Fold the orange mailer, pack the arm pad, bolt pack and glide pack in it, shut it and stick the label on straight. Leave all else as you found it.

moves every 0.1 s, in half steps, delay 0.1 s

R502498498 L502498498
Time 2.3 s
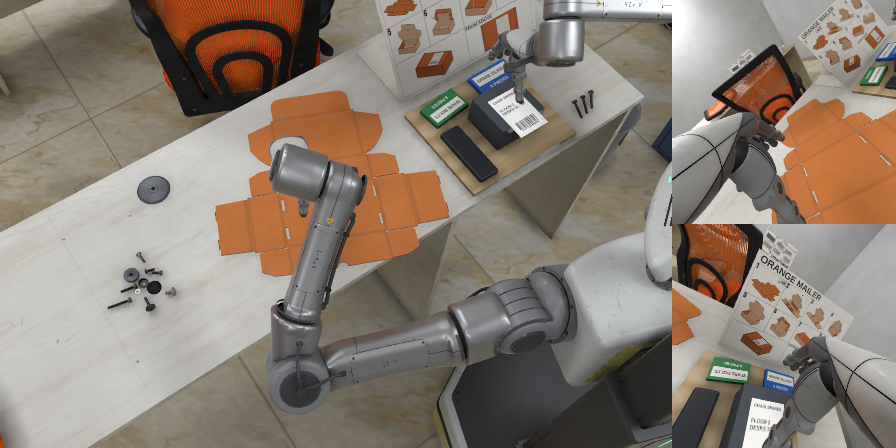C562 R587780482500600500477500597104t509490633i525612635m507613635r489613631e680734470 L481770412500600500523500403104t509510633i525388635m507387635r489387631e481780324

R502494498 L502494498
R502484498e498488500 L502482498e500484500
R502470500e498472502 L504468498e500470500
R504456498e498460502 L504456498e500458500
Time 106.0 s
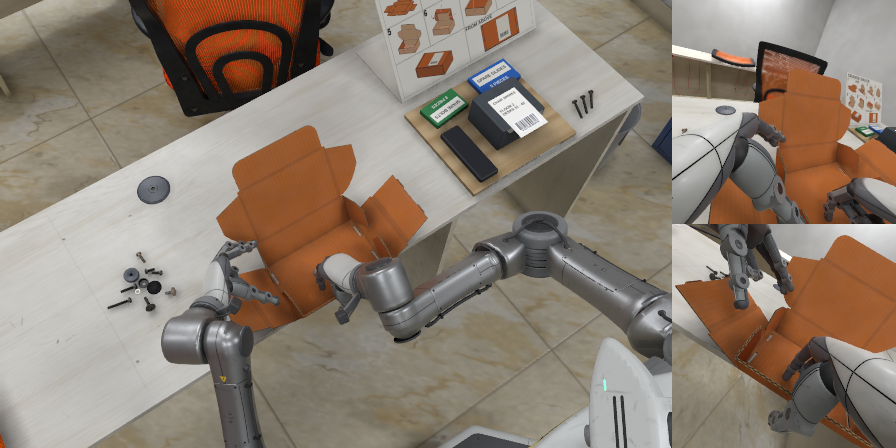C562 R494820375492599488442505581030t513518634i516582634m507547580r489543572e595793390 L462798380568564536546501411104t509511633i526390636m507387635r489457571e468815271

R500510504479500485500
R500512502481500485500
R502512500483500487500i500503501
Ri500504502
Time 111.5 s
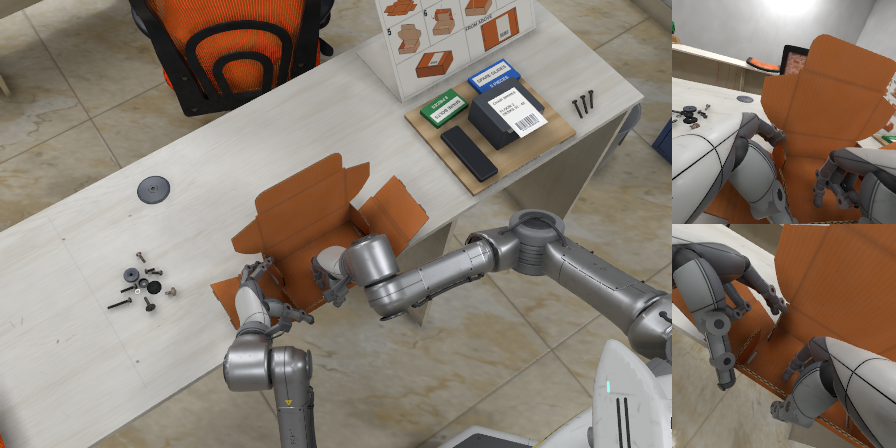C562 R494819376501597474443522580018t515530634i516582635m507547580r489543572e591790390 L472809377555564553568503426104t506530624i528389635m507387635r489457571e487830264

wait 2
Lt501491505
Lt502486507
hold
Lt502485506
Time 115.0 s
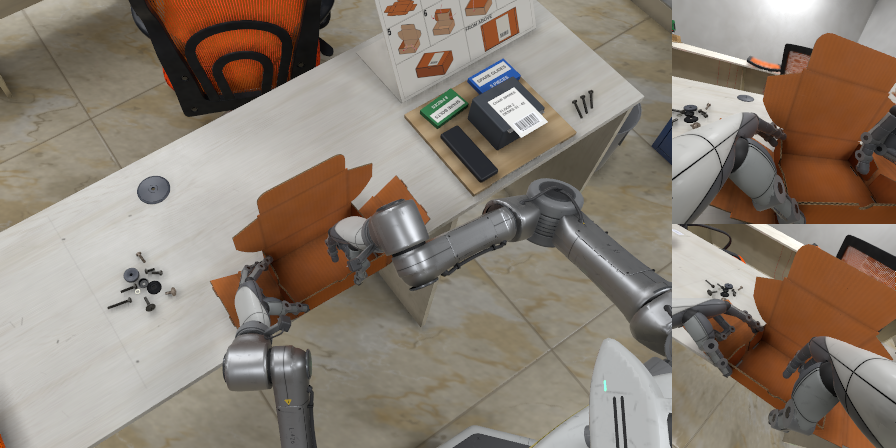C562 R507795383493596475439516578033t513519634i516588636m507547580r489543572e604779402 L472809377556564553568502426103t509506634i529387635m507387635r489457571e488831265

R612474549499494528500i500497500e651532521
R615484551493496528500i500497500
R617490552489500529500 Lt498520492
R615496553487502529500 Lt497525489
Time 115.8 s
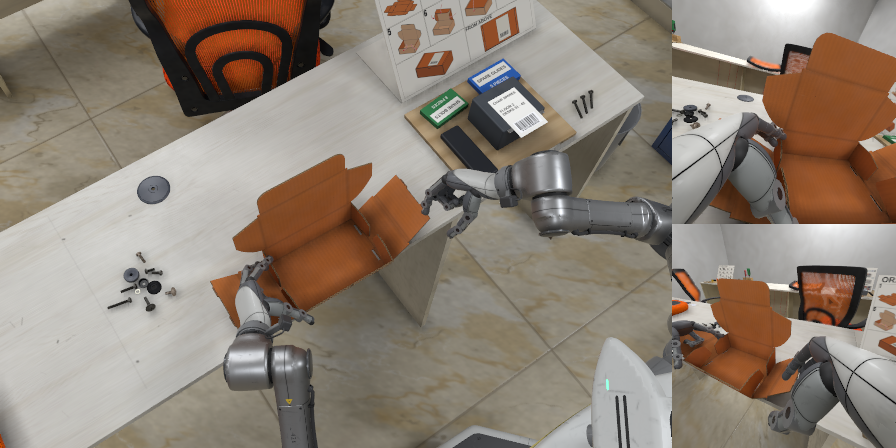C562 R552794407454580461435500576031t513518634i516584636m507547580r489543572e671794391 L472809377555564553568502426104t506531623i529387635m507387635r489457571e488831265

R548560540483500521500 Lt501492505
R523554523489498513500 Lt501489505
R508532510496500506500 Lt501490505
Lt501494503
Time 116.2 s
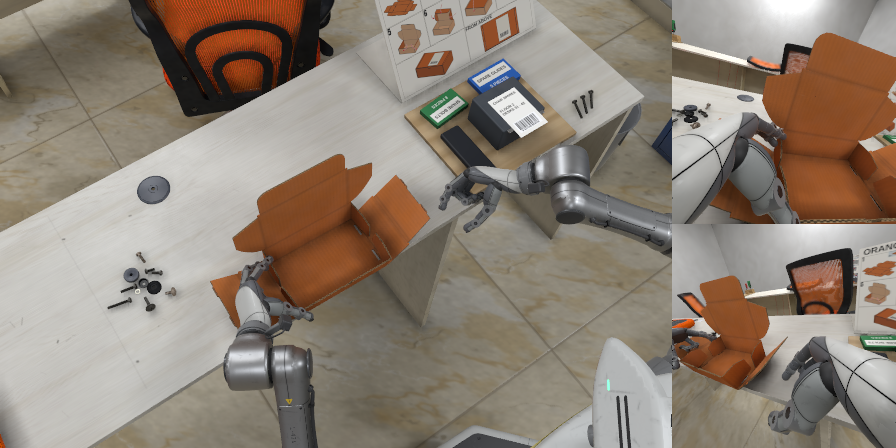C562 R558804413446571454435500576031t513518634i516584636m507547580r489543572e680798382 L472809377555564553568502426104t507522628i529387635m507387635r489457571e487831265

Lt500498501i498502501
hold
hold
R500500498
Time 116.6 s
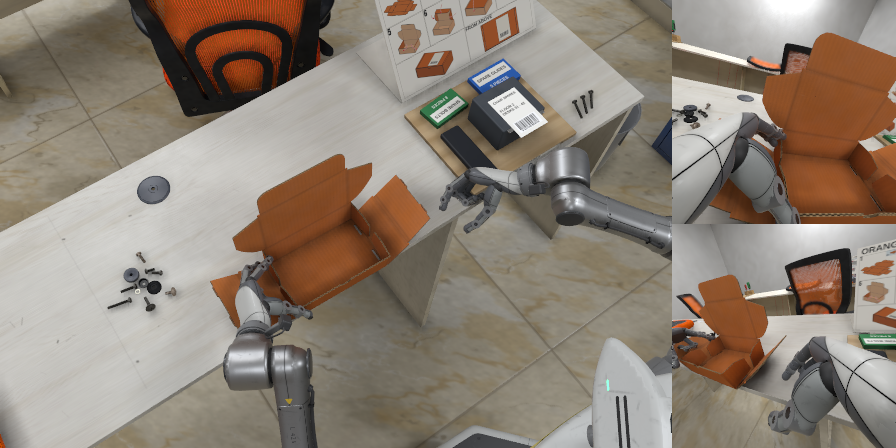C562 R559805413446571455435499576031t513518634i516584636m507547580r489543572e680799382 L472809377555564553568502426104t507521628i529387635m507387635r489457571e487831265

R498500498
hold
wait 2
R490498492
R479498485
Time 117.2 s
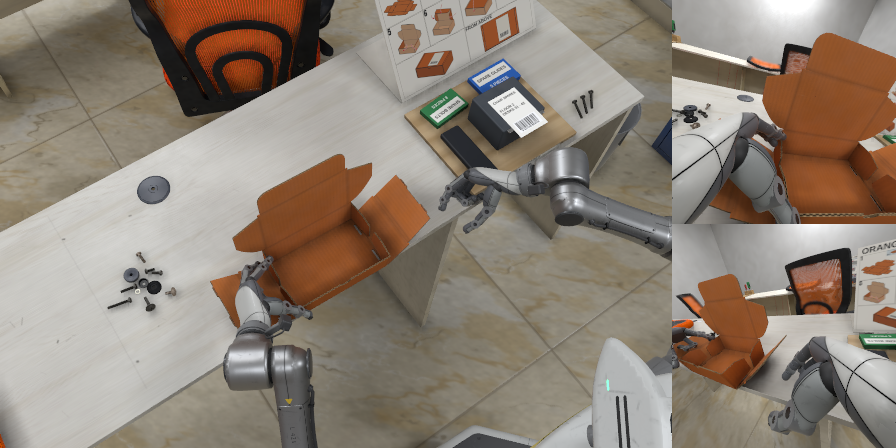C562 R558805413446571455435499576031t513518634i516584636m507547580r489543572e679799382 L472809377555564553568502426104t507521628i529387635m507387635r489457571e488831265

R467500478498502500500
R461500474
R465500478
R475498483502500500500
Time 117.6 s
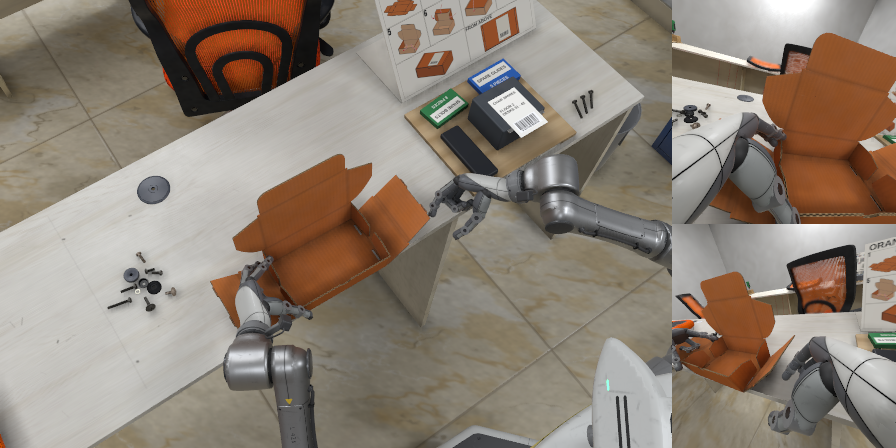C562 R551805408446570454436500577031t513518634i516584636m507547580r489543572e672803383 L472809377555564553568502426104t507521628i529387635m507387635r489457571e487831265

R481492487502498498500
R481482489504494498500
R475472487510486494500
R469466483515478489500
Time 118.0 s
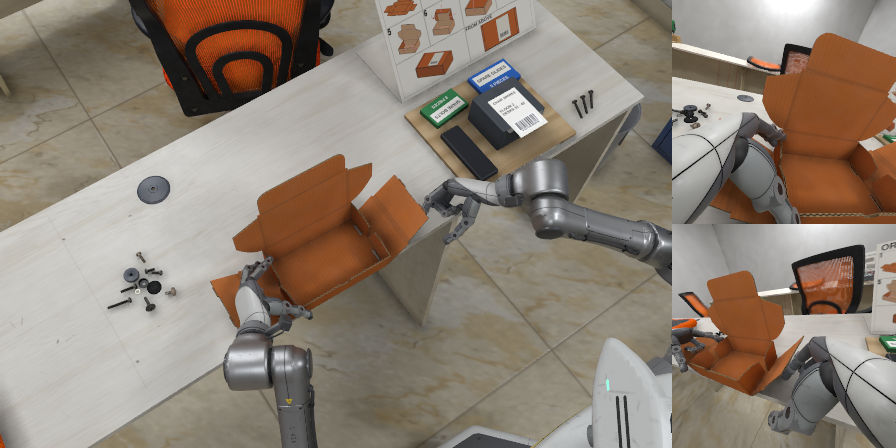C562 R546803405448572454433499575031t513518634i516584636m507547580r489543572e667801387 L472809377555564553568502426104t507521628i529387635m507387635r489457571e488831265

R465466484522470491500
R465472484526464493500
R469480485530462497500
R471488489530460501500
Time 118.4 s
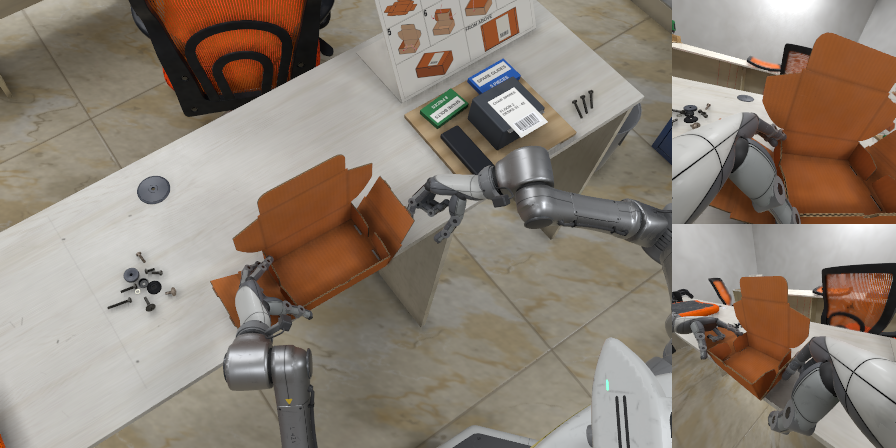C562 R539797402464583458418493556031t513518634i516584636m507547580r489543572e658792397 L472809377555564553568502426104t507521628i529388635m507387635r489457571e488831265

R474494493528460505500i500499500
R476498497524460509500
R482498497518466509500
R488498497512476507500
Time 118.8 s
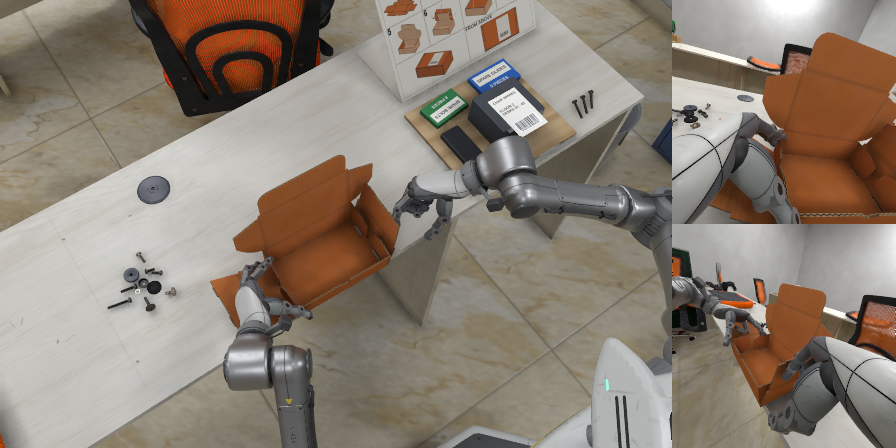C562 R534796402472590466406481526031t513518634i516583636m507547580r489543572e653788400 L472809377555564553568502426104t507521628i529388635m507387635r489457571e488831265

R494498498506488504500
hold
hold
Ri500501499
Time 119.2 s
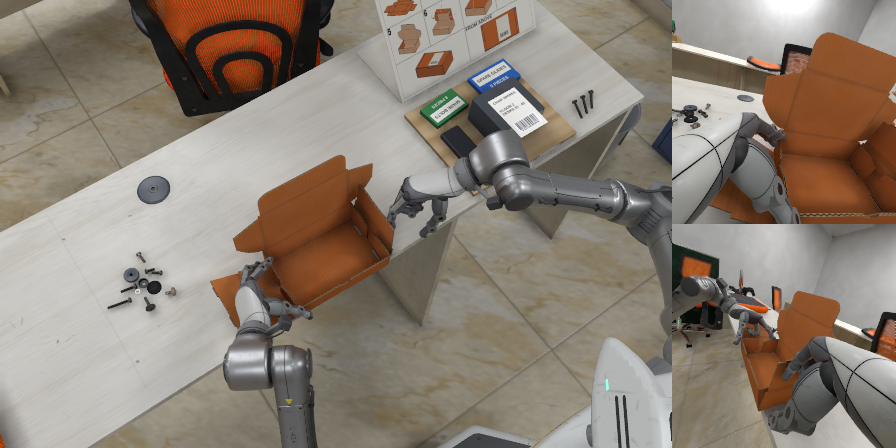C562 R533796401473590467404477518031t513518634i516582635m507547580r489543572e652787401 L472809377555564553568502426104t507521628i529388635m507387635r489457571e488831265

hold
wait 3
R504494502502496500500i499502501
R504488506504492502500
R502482508506490504500
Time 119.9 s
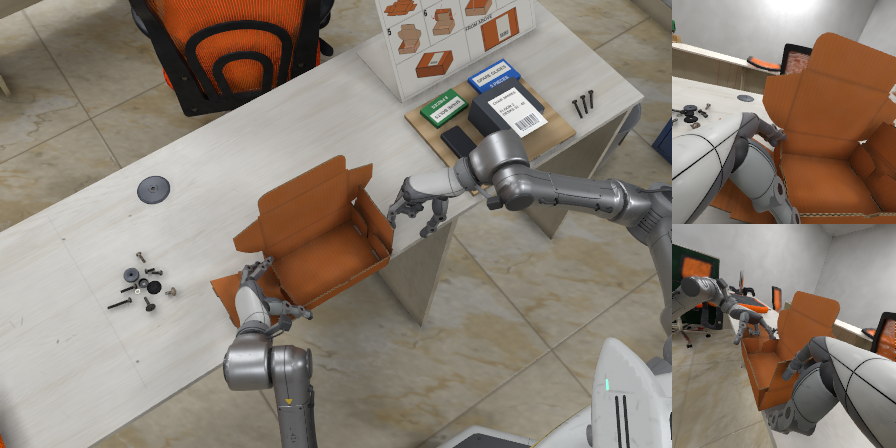C562 R533796402473591468404477516031t513518634i516584635m507547580r489543572e653786401 L472809377555564553568502426104t507521628i529388635m507387635r489457571e488831265

R498480508506488504500
R490482502506486504500
R482488497506484506500i501500500
R480494493506484506500
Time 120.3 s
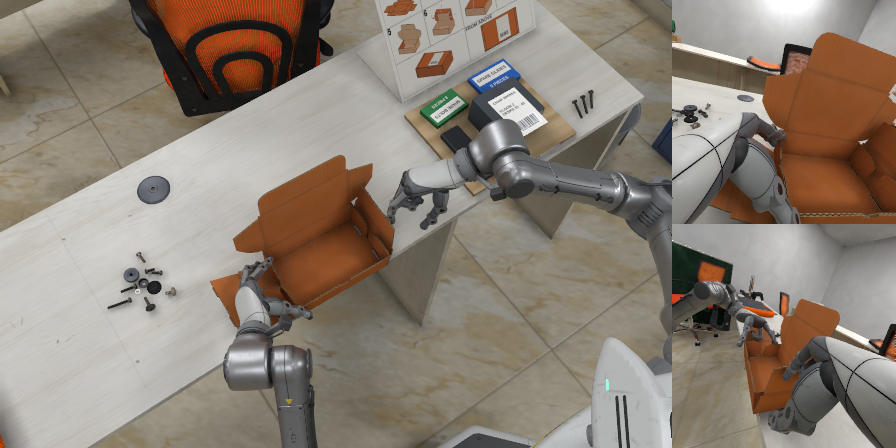C562 R532792403473591469404474505031t513518634i515584636m507547580r489543572e650784403 L472809377555564553568502426104t507521628i529388635m507387635r489457571e488831265

R480500493506486504500i501499500
R482504495504486506500
R484506495504486506500
R488506497504488506500
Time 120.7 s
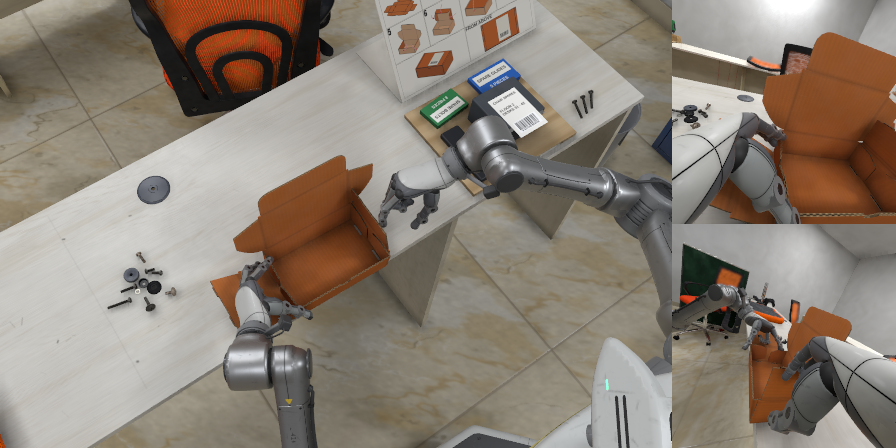C562 R527793402473591470405469494031t513518634i517583636m507547580r489543572e645784403 L472809377555564553568502426104t507521628i529388635m507387635r489457571e488831265

R492504496504490504500
R496502498
Ri500501500
hold
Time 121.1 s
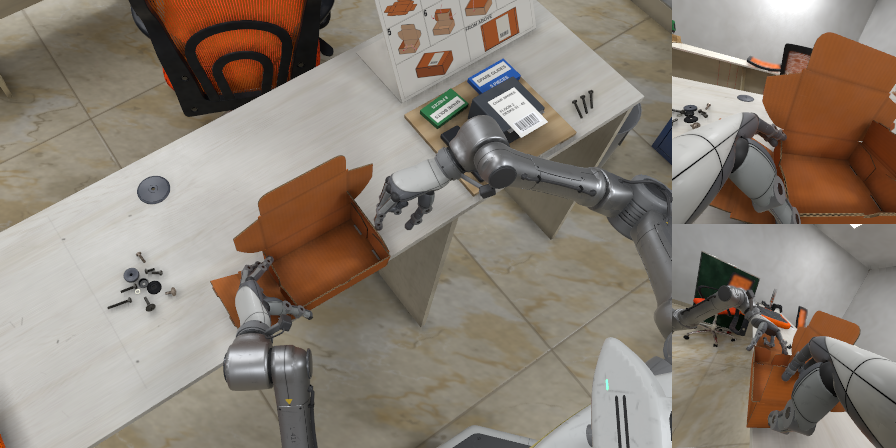C562 R526794402473591470406468487030t513518634i517582635m507547580r489543572e643785404 L472809377555564553568502426104t507521628i529388635m507387635r489457571e488831265

Ri499502500
R500500498500500502500
R496504496502494504500i499503500
R490506496504488504500
R484512497506482506500
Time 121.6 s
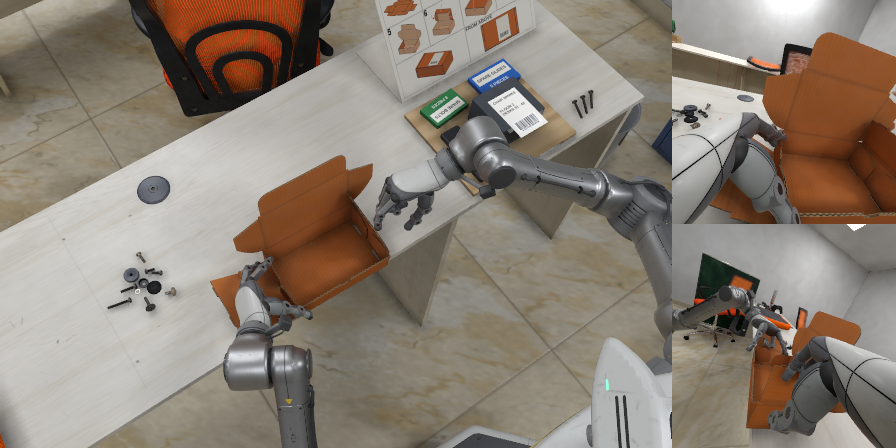C562 R525794402472591470407466484031t513518634i516583635m507547580r489543572e642785403 L472809377555564553568502426104t507521628i529388635m507387635r489457571e488831265

R482518497506476510500i500502500
R480522499506474510500
R480524499506474510500
R480526501506478510500
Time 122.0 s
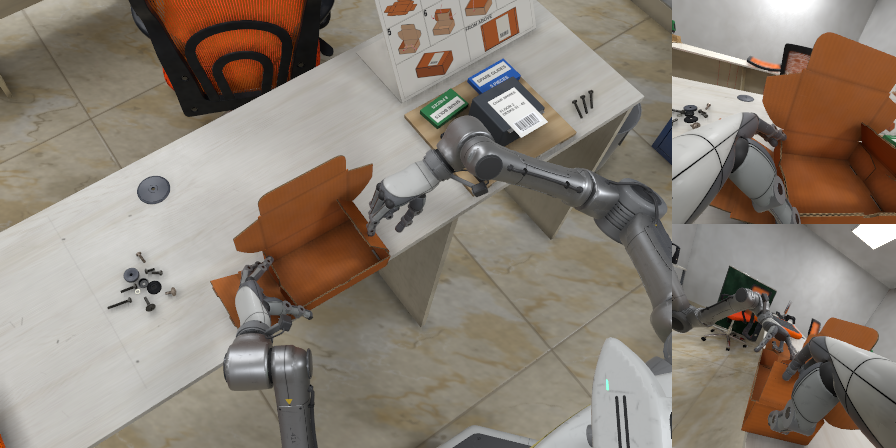C562 R521798402471591469414461466031t513518634i516584635m507547580r489543572e635787403 L472809377555564553568502426104t507521628i529388635m507387635r489457571e488831265

R482528503508482508500i500501500
R484530503510488502500
R486528503514492493500
R488524503517496479500i500499500
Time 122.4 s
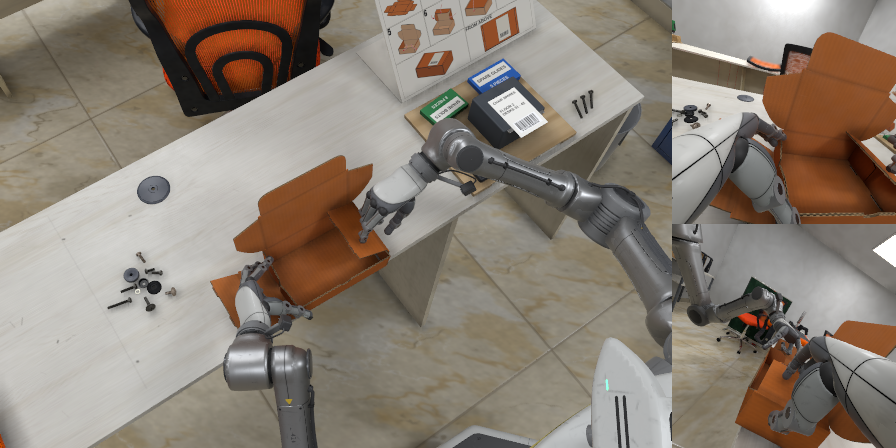C562 R517805402471591471421460454032t513518634i516586635m507547580r489543572e629788402 L472809377555564553568502426104t507521628i529388635m507387635r489457571e488831265

R492520502521498469500i500498500
R494512502519500471500i500497500
R498508502515500479500 Lt500497501
Ri500496500 Lt501496502
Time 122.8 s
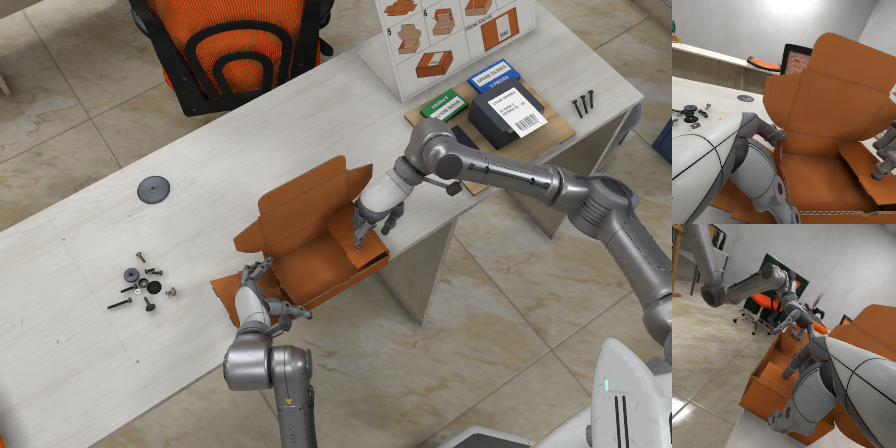C562 R516809403490598483416482448032t513518634i516586635m507547580r489543572e622781405 L472809377555564553568502426104t507520629i529388635m507387635r489457571e488831265

R502502500504502496500 Lt501495502
Ri500496500 Lt501495502
R502500500500500500500 Lt501497501
hold
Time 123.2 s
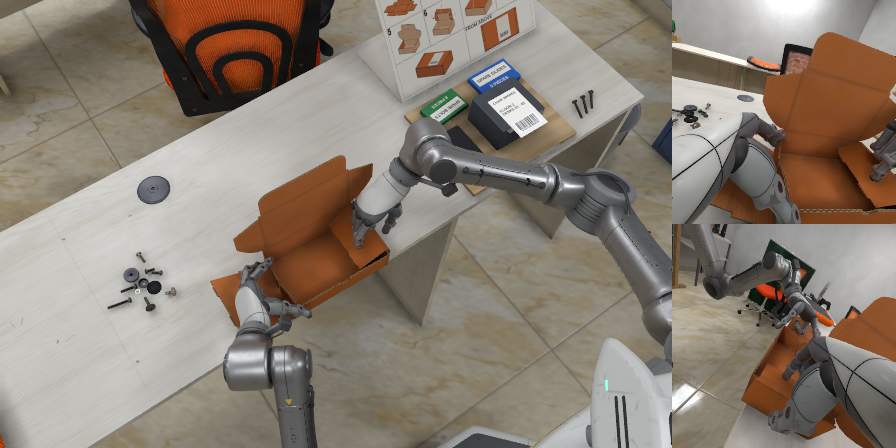C562 R516809404493599486416486448031t513518634i517583635m507547580r489543572e622780405 L472809377555564553568502426104t508516630i529388635m507387635r489457571e488831265

Lt501500500i498500500
Rt500501500 Lt501500500
R502500498500500498500t501504500i499500500
R502502498502500498500t501505500i500501500
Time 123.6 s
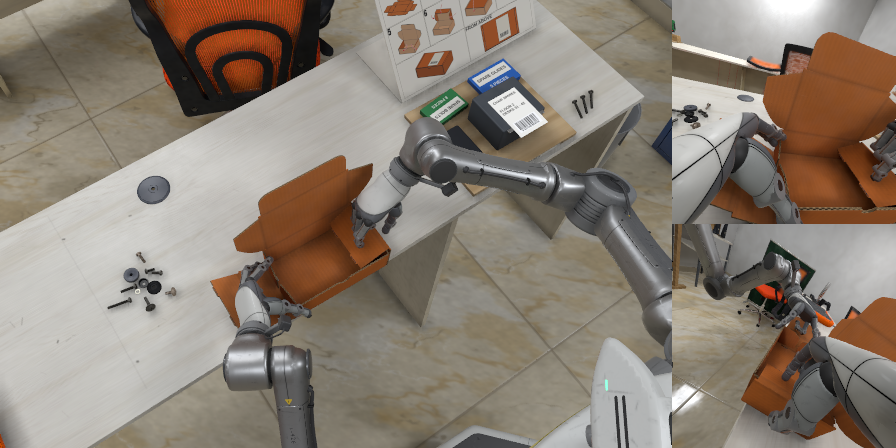C562 R516809404493599485416486448030t513518634i517582635m507547580r489543572e622780405 L472809377555564553568502426104t508517630i529388635m507387635r489457571e488831265

R500504500502500498500t501505500
R502504500502500498500t501504500
R502502500502500498500t501504500
R502502500502500496500t501504500
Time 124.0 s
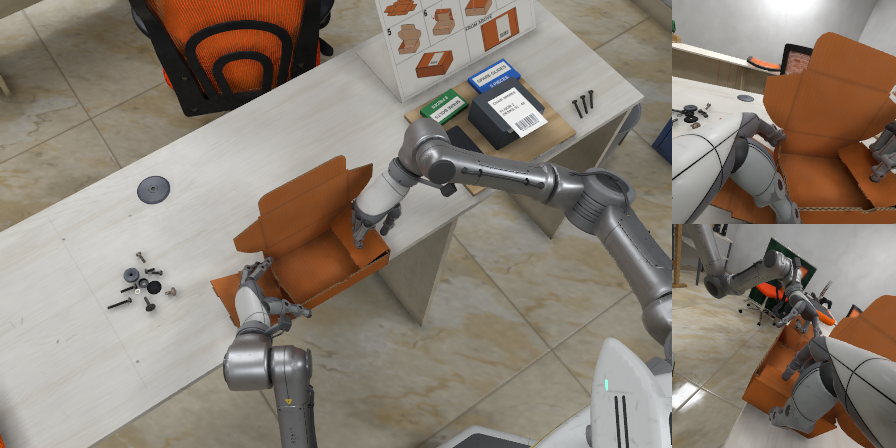C562 R516810404494599486416488448025t514524634i517583635m507547580r489543572e622780405 L472809377555564553568502426104t508517630i528388635m507387635r489457571e488831265

Rt501504500
R502502500502500498500t501504500i499500500
R502504500502500498500t501504500
R502504500502500498500t501504500
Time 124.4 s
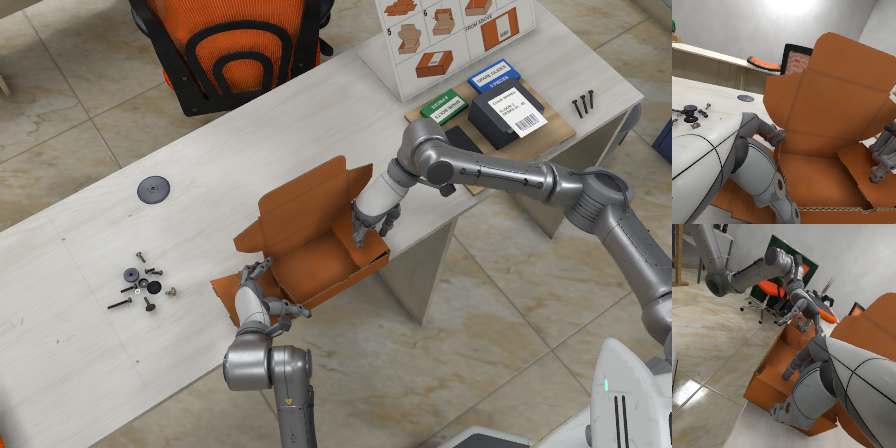C562 R517810404496599487415490448020t515529634i516584635m507547580r489543572e621780405 L472809377555564553568502426104t508517630i528388635m507387635r489457571e488831265

R502502500502500498500t500504500 Lt500499501
R502502500502500496500 Lt501496502
Rt500503500 Lt501494502
R502502500502500498500t501503500 Lt501494502
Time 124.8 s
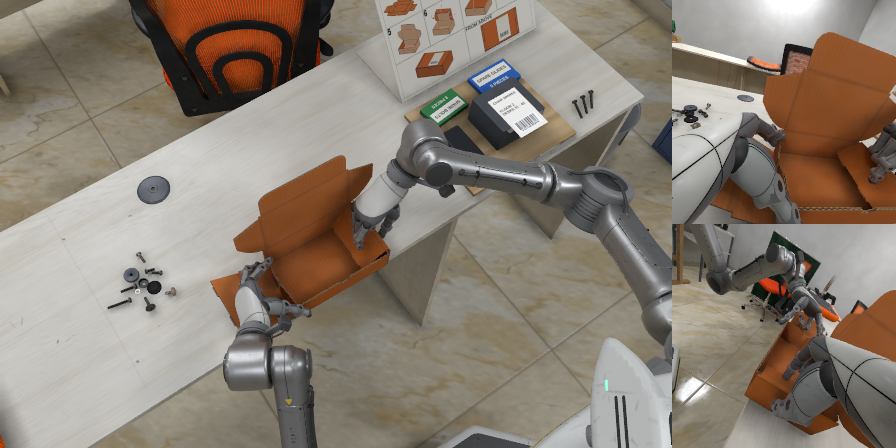C562 R517811404498599488415492448016t516533634i516584635m507547580r489543572e620779406 L472809377555564553568502426104t508515631i528388635m507387635r489457571e488831265

R502504500502500498500t501503500i501500500
R502504500502500498500t501503500 Lt501498501i498500500
R502502500502500496500t500503500
R502502500t501503500
